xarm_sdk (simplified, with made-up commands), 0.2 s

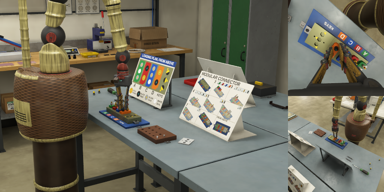R 300 -256 84, 0 0 -100, -40 92 0, 20. Base. Camera -1179 -1857 725, 69 67 -26, 70 -72 0
arm.set_servo_cartesian([300.2, -256.2, 83.5, 179.8, -0.1, -156.4])
arm.set_gripper_position(129)
base.move(0.0, 0.0, 0.0)

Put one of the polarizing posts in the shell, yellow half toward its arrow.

arm.set_servo_cartesian([302.6, -250.2, 111.0, 179.7, -0.1, -156.9])
arm.set_gripper_position(161)
